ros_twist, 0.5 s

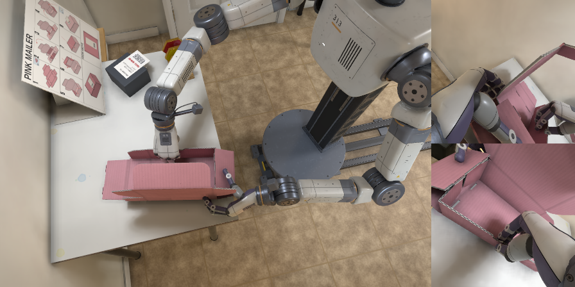R 671 -50 850, -6 -12 -99, 46 88 -14, 0, tips 16 38 124, 22 50 125, 5 51 125, -12 50 121, -27 49 109. L 632 132 877, 49 -85 -18, -85 -51 12, 88, tips 14 28 115, 21 -76 125, 5 -74 125, -13 -75 121, -28 -95 107. Camera 717 344 1761, -18 -36 -92, -87 49 -2

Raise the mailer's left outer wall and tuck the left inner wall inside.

right_twist: {linear: {x: 0.000, y: 0.003, z: 0.000}, angular: {x: -0.07, y: 0.03, z: 0.00}}
right_gripper: {position: 0.000}
right_thumb: {thumb_x: 0.000, thumb_y: 0.000, thumb_z: 0.000}
right_index: {index_x: 0.000, index_y: 0.000, index_z: 0.000}
right_middle: {middle_x: -0.002, middle_y: 0.002, middle_z: 0.001}
right_ring: {ring_x: -0.001, ring_y: 0.002, ring_z: 0.001}
right_little: {little_x: 0.000, little_y: 0.000, little_z: 0.000}
left_twist: {linear: {x: -0.045, y: 0.030, z: -0.018}, angular: {x: 0.43, y: 0.02, z: -0.31}}
left_gripper: {position: 0.083}
left_thumb: {thumb_x: 0.015, thumb_y: 0.000, thumb_z: 0.004}
left_index: {index_x: 0.000, index_y: 0.007, index_z: -0.001}
left_middle: {middle_x: -0.003, middle_y: -0.002, middle_z: 0.001}
left_ring: {ring_x: 0.000, ring_y: 0.000, ring_z: 0.000}
left_little: {little_x: 0.000, little_y: 0.000, little_z: 0.000}
